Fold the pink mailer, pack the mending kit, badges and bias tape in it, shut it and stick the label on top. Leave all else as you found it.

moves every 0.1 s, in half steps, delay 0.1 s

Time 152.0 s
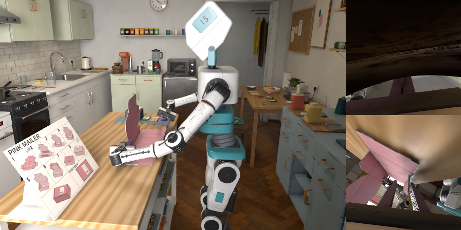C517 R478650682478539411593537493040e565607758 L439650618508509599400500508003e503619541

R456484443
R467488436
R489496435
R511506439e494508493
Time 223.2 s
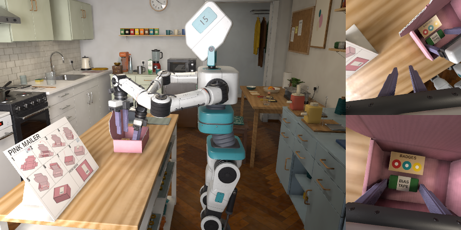C517 R444659631480598502509500600103e486567695 L436622583500600500558500581036e487572531

R500382506500498500500 L509424566500564500500e481430538
R502376514500492500500 L508422570500570500500e478430551
R502386532501478498500 L488432565500570500500e479442561
R501400560505462495500 L461444556500570500500e476458576
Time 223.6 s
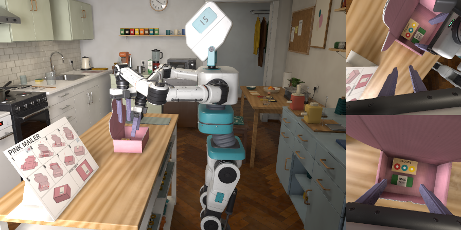C517 R444634633479598501503500600103e488553702 L437606597500600500589500545036e482557542

R501422574504452493500 L441466542500564500500e481474577
R501442574504454493500 L426484525502550501500
R502454570505456495500 L419496513502542501500
R501452574507452494500 L432500507501532502500
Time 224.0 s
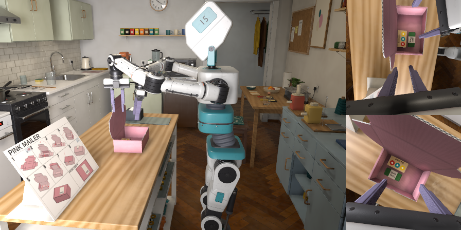C517 R445619647483599498474498596103e492548714 L426600604501600500600499506036e479553556

R502442588507444494500 L466502505499516502500
R498440596506436492500e532484554
R488444590508432492500
R469454572508432492500
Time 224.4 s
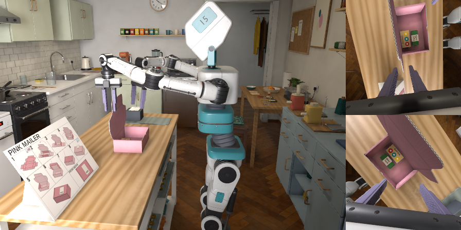C517 R444605668490599496431496572103e500545729 L417599606501600500600499491036e478552566

R444472548508432492500
R428488525509434494500
R424498509507442494500
R424502503507448496500
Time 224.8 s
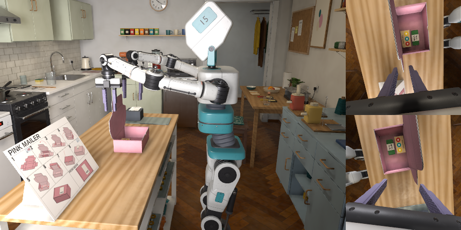C517 R432599678498600497404499529103e494547718 L417600605500600500600500491036e478552566

R449502501506464498500
R477502500
R494502500503498503500
hold
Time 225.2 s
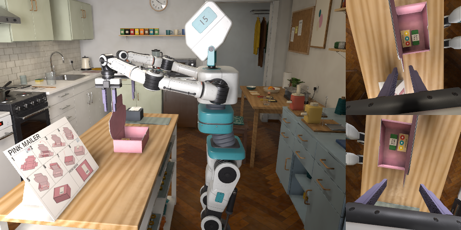C517 R423599678501600499400501508103e490547708 L417600605500600500600500491036e478552566

R498500501501500502460
R498512501500500500460 L498512501
R498528499499500498460 L498528501
R498538499e497512503 L498540499499500498500
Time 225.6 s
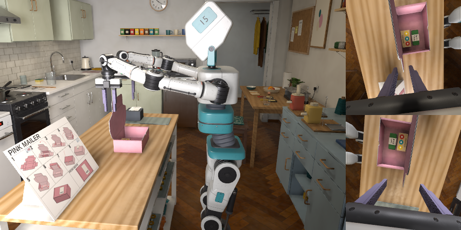C517 R423601678500600500400500508097e490549708 L417601605500600500600500491036e477554566

R498540501500500500460 L498540499
R500540500500500500471 L500540500
R500540500 L501538502
R500538500 L500538500
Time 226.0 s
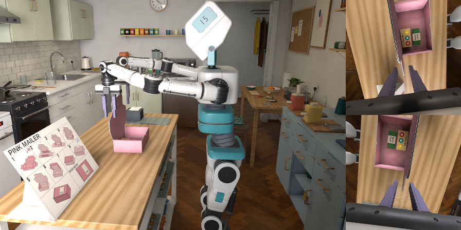C517 R423609678501600500400501508036e490551710 L417609605501600500600499491036e477557564

R500538500 L500538500
R500528500 L500528500
hold
hold
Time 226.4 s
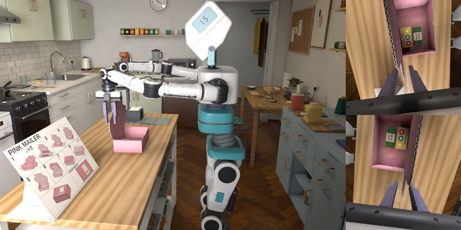C517 R423617678501600500400501508036e489555711 L416617605501600500600499491036e477562563

hold
hold
R500500500500500500464 L500500500500500500464
hold
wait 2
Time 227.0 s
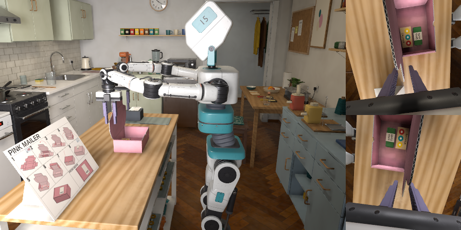C517 R423617678501600500400501508036e489555711 L417617605501600500600499491036e477562563

hold
hold
hold
hold
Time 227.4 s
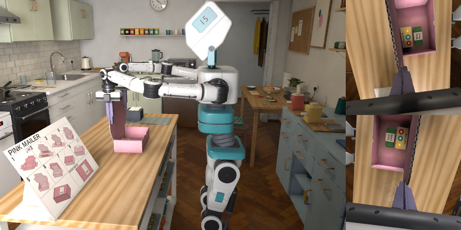C517 R423617678501600500400501508002e489555711 L417617605501600500600499491002e477562563

R504500499500510500500 L504500501500490500500
R518500497501542504500e511490526 L516500500501458502500e503498470
R529500492500572506500e517486543 L530500503502428506500e506500453
R534502487498588507500e517490541 L535502507504414507500e506504453
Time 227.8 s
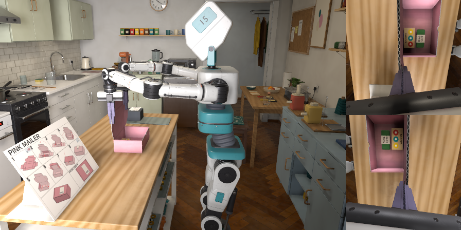C517 R426617677498600500407498537002e492554717 L420617605497600500598502521002e478562557

R531502484496594507500e515490533 L534502512506408507500
R530504480494596510500e513490528 L533504516506404509500
R529506476493594512500e515488525 L532506521509404510500
R528508472490592517500 L532508521514406515500
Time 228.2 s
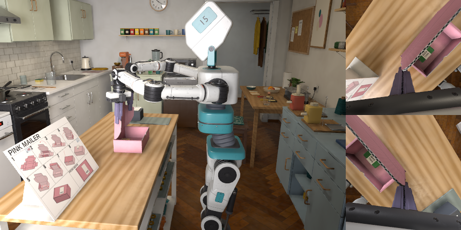C517 R433618673489599501455494589002e495551724 L427618609489599501559506580002e479563548

R526512473487590522500 L530510521517412518500
R525514475484582527500 L528512522519420524500
R526518479485566531500 L529518517520434528500
R530526488490538540500 L531524508516460537500
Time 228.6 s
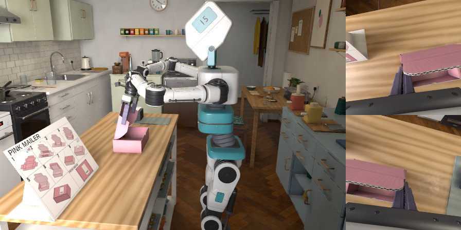C517 R439621668468595503514502599002e499550730 L434621613468595503503498600002e482567541

R534534495497516546500e515506525 L533532500510484545500
R535542499503504551500e505514513 L534540495505496550500
R533546500506500554500 L531544492504500555500
R527550501508500554500 L527548493502502555500
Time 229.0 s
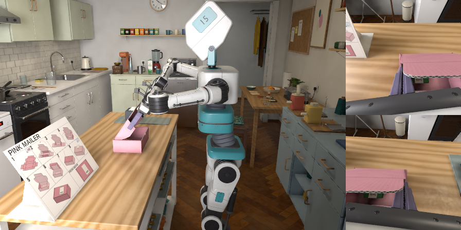C517 R446629666434575506517508598002e500554733 L441630613434575506500492600002e486575534

R521550503507500552500 L521548494501502553500
R515546502508500547500 L514544496502500547500e505562517
R509536502506500538500 L510534497501500537500
R502520501503500520500 L504520499499502519500
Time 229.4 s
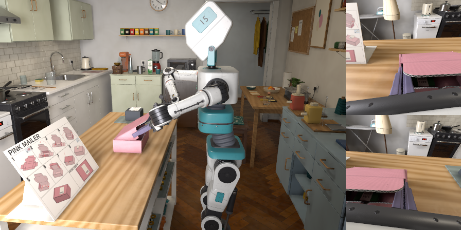C517 R450638666413549507513508599002e495567727 L445638612413549508504492600002e487586536

R499504502502500501500 L500502500499500502500
R495484503501500481500e506460517 L494482500497500482500
R491472504502500467500e516432529 L491470498494502469500
R491472504502498467500e520434530 L491470498493502467500
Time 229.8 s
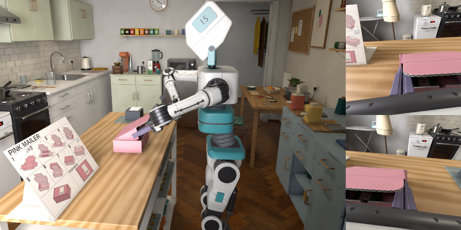C517 R449635666417556507512506599002e496564728 L444636612418556507505494600002e487583535

R493478504500498475500e518454522 L494476500495502474500
R497490503501500487500 L496488499497502488500
hold
R498502501500500500500
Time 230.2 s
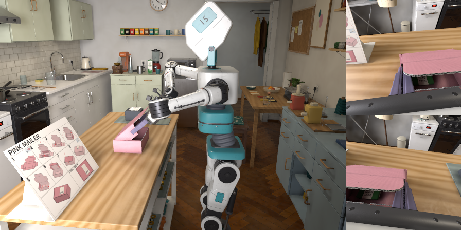C517 R448632667425566507512504599002e498557731 L443633612425566507506496600002e486578533

hold
hold
R501502502500500500540 L500500500500498500540
R501502502500500500540 L500500500500498500540
R500502500500502500540 L500500500502500499540
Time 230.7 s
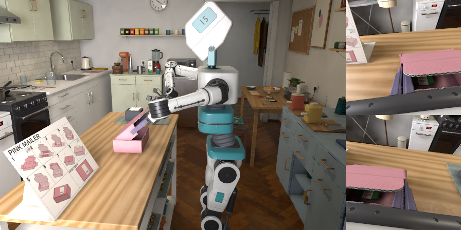C517 R448632667425566506511504599002e498557731 L443633612425566506505497600002e486578534

R500502500498502501540 L500500500502500499540
R498498499498500501534 L500500500500500500540
L500500500500500500534
hold
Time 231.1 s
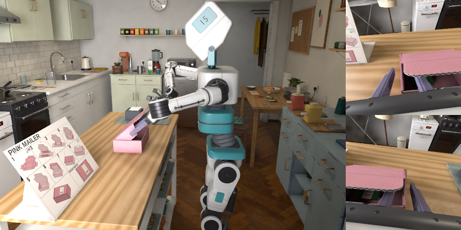C517 R448632667425566506512504599050e498557731 L443633612425566507505496600070e486578533

hold
R508494500 L508492498
R537468501498500499500 L541464483501500496500
R561446505493500496500 L564444461501502489500
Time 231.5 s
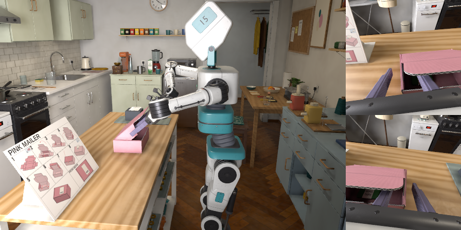C517 R450631667425566506512504599055e498557732 L445631611426566507506496600070e486577533

R555456521476498486500e568474579 L539464428504506476500
R534476537460496475500 L499494407509508463500
R521486542451496471500 L449508433511508456500
R515490542449496470500 L408510472513510455500
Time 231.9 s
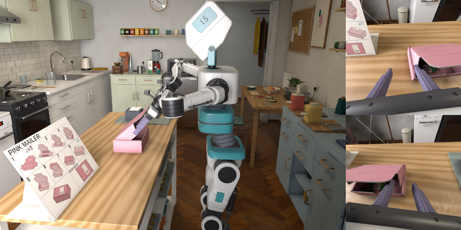C517 R460623672434575489512524596055e513553748 L450625595442580513508490599070e500570514

R506492531449496472500 L394510497512510458500e468486527
R502492516452496475500 L398508506511508464500e447492551
R502492506457496476500 L408510513508508469500e440500565
R502492499461496479500 L424512524507506471500
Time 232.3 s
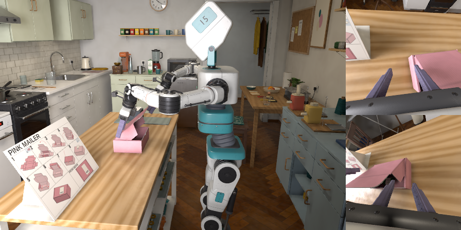C517 R462621678451577459518555582055e540559764 L427627595470592525510477597070e497568518

R501494498466496480500 L432514532506506474500
R501494496461496477500 L447520557506506476500
R500492492454494473500 L466530593505504480500
R499490490449494472500 L482536614502504485500
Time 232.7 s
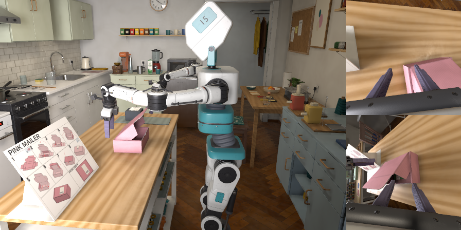C517 R462619677465568436527573563055e545563766 L413630605490594532509469595070e483569538

R501488489452496473500 L489536617501504487500
R501486487454496475500 L493542607501502487500
R498484486454496475500 L502558595502502491500
R496484486454496475500 L509572582501502496500
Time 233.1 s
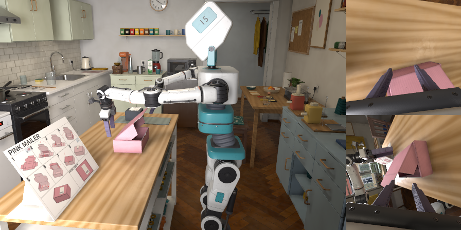C517 R461617675480546414542584535055e542568765 L411639629501594534508466594070e476573568

R496484486457496478500e479552489 L517566558
R497486488464496480500e486572487 L524550535498500501500
R497490488468496481500e492578484 L524542523
R495490472466498480500e488582476 L519528516
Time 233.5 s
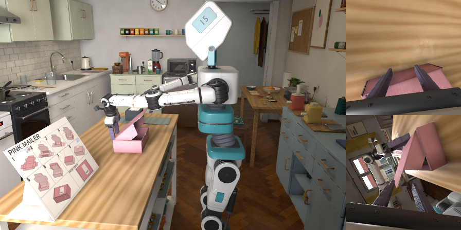C517 R460613672489518402557582509055e537583762 L416653641503594534508466594070e478581581

R491488451461498479500e483588467
R493490440471498485500e485578465 L502502499e499494496
R495496439e488556470
R498498459e494530483
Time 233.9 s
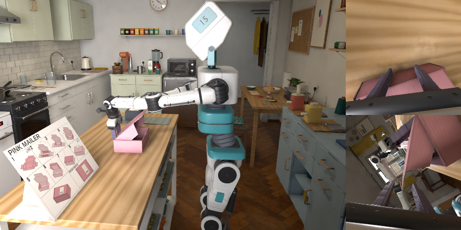C517 R459611660492500400565575494055e534599755 L417654642503594534508466594070e478581579

R498500484
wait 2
R500500500500500500460
R500500500500500500460
R500500500500500500460
hold
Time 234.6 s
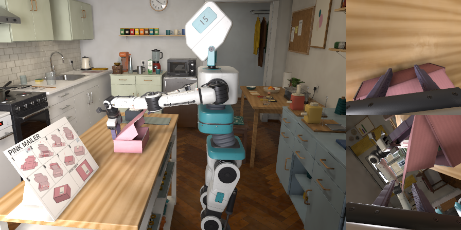C517 R459611658492500400565576494055e533601754 L417654642503594534508466594070e478581579

hold
R500500500500500500462
hold
hold
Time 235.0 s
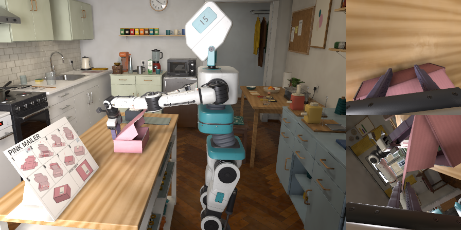C517 R459611658492500400565576494015e533601754 L417654642503594534508466594070e478581579

hold
hold
hold
R506508498502500522500e511520493
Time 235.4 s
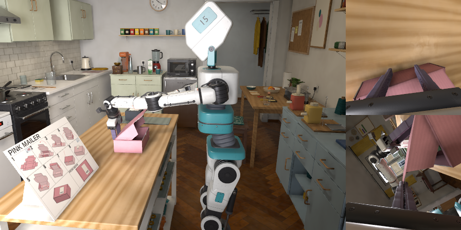C517 R459611658491500400565576494002e533601754 L417654642503594534508466594070e478581579

R514520498504500557500e524552479
R516530498508500579500e532576465
R514534498509500589500e529572459
R508538500509500597500e520554464
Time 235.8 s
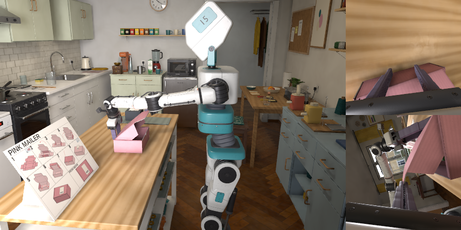C517 R461616658491500400527596498002e539614748 L417654642503594534509466594070e478581579

R504542499510500601500e513540470
R496542499509500599500e507536469 L500500500
R490536501509500597500e500532467
R485530500510502593500e496526468
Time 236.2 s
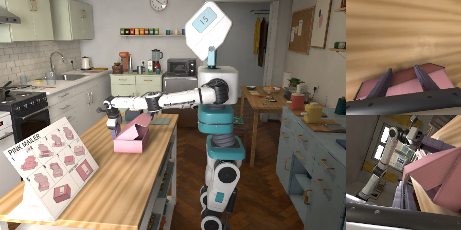C517 R462625658492500400454589503002e540623740 L417654642503594534508466594070e478581579

R485526500507502583500e492520471
R490518501506500556500
R494506500503500526500
R502492499499502480500
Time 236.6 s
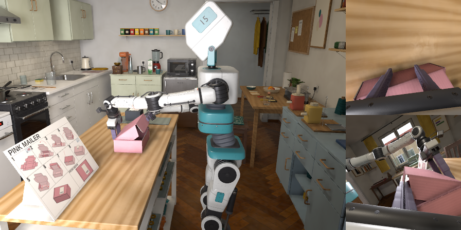C517 R459630658492499400417555506002e539626736 L417654642503594534508466594070e478581579

R512476499496502435500
R514466498494500413500
R510462499492498407500e499466537
R504474501494498436500
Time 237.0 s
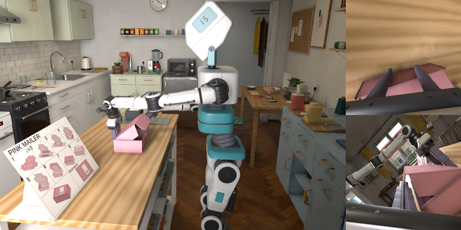C517 R461624658491500400453588504002e540621742 L417654642503594534508466594070e478581580

R502490501497500474500
hold
hold
R500500500501500502528
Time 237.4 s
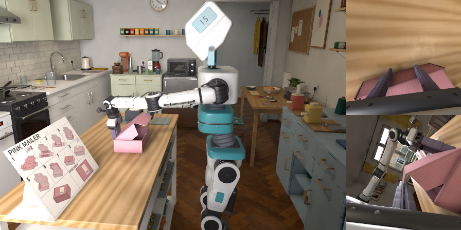C517 R462622658491500400473596502002e541619744 L417654642503594534508466594070e478581580

hold
hold
hold
hold
hold
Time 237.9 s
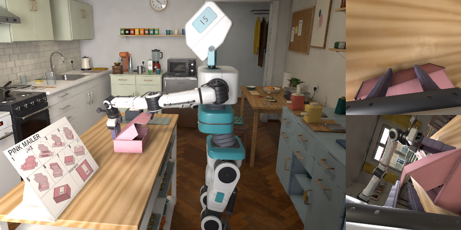C517 R462622658491500400472596502030e541620743 L417654642503594534508466594070e478581579

hold
R502500516501500496500
R504498540499500490500
R505496561499500490500
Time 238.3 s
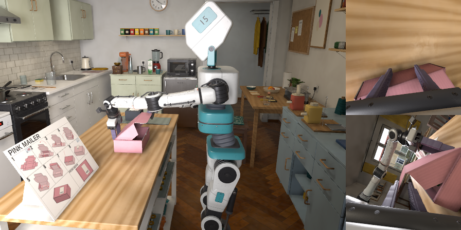C517 R462621661491500400475597502030e541619744 L417654642503594534508466594070e478581579

R505498569
R505500550
hold
R501500502
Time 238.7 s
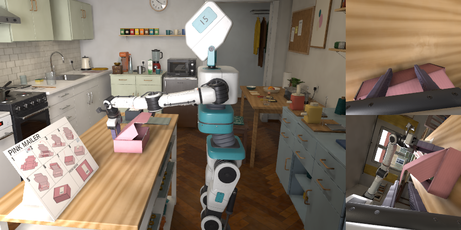C517 R463621673491500400478597502030e544616748 L417654642503594534508466594070e478581579

hold
R500500500501498502530
R499490498516488512500
R498476494538476525500
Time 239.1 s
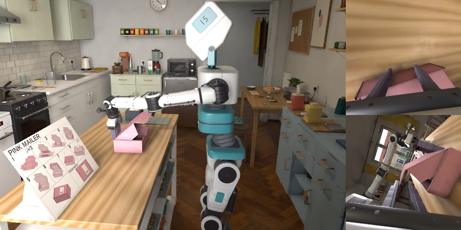C517 R463621673493502400476597503033e543616748 L417654642503594534508466594070e478581579

R497468497552470534500
R496466499555468537500
R496466501553466538500
R494466502553466536500
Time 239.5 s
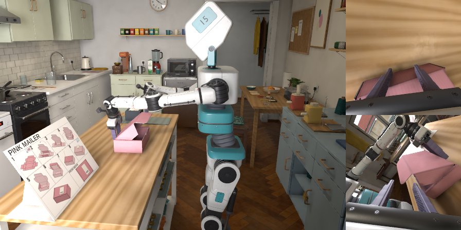C517 R462614672510539409448580529060e529605749 L417654642503594534508466594070e478581579

R491470498555468535500
R490474492555468537500e431432474
R488480478553466538500e433436464
R486488462553466536500e435438455
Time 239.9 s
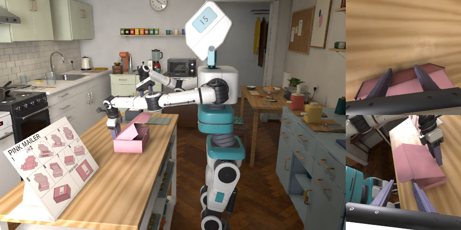C517 R460607670513580441418542538060e509588743 L417654642503594534508466594070e478581580

R483496449553468536500e434430445
R482502439553468538500e438416437
R480504433553468538500e444410428
R479506435551468536500e451416416
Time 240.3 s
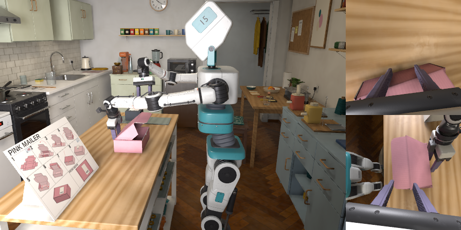C517 R456607659500597475404507527060e499575733 L417654642503594534508466594070e478581580

R483534449541474529500
R488568468525484518500
R492576486511492510500
R495558495503496503500
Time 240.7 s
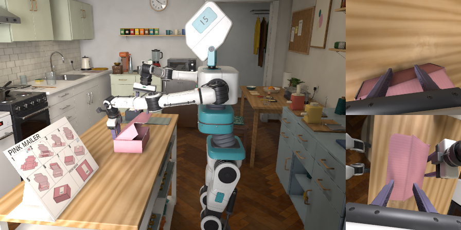C517 R453619649483599502402483509060e490567717 L417654642503594534508466594070e478581579

R489546499
R482542501
R476538502
R472536503
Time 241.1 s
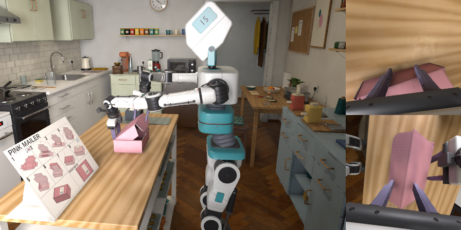C517 R450628649484599502402484508060e490572716 L416654642503594534509466594070e478581579

R478532502
R490526501
R498524501
R504526499
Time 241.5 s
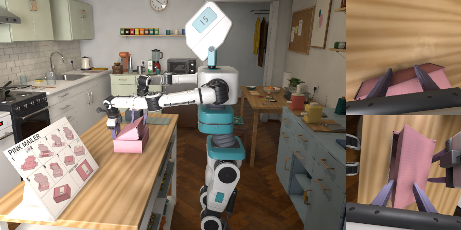C517 R448633649484599502402484508060e490575716 L416654642503594534508466594070e478581579

R508524500
R512524499
R512518499
hold
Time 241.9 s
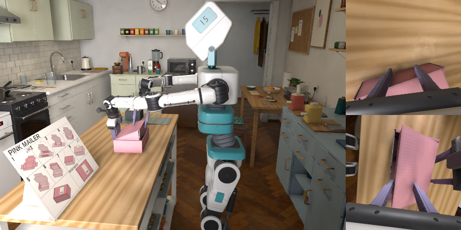C517 R449637649482598502402481508061e491577717 L416654642503594534508466594070e478581579

hold
R510510499499500490513e499498498
R516516500497500482500 L499494498
R516522498498500476500 L493466489
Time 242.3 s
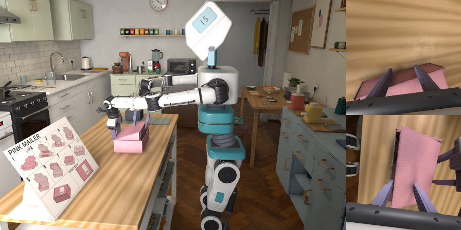C517 R451638649486599501401486508063e491577717 L417654642503594534508466594070e478581579

R512528499497500474500 L486438479
R506524500498502478500 L488430460
R504520501498502484500 L494438444
R502514501499500490500 L497442435
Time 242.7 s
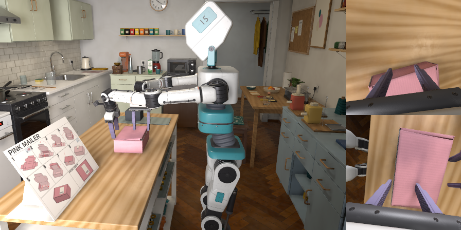C517 R452642649500600500400500509074e490579714 L415641635503594534508466594070e477576574

R502502501 L499444432
R502476499 L501446432
R500454500 L500450438e506474451
R500462500 L501470463e502476475
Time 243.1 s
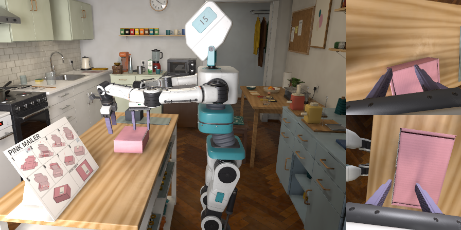C517 R453638649503600500400503508074e490577713 L414628619502594534508466594070e477569557

L501490487e502490493
hold
hold
R500470533501500510460 L500502500500500500460
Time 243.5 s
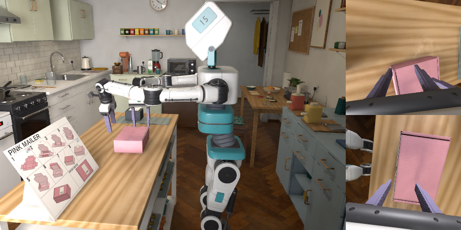C517 R453637649503600500400503509074e490577713 L414627617503594534508466594070e477568556

R498448573503502520460 L500502500500500500460
R496462604503504528460 L501500502500500500460
R496488621505502534500e566488617
R496498629507502535500 L500500500
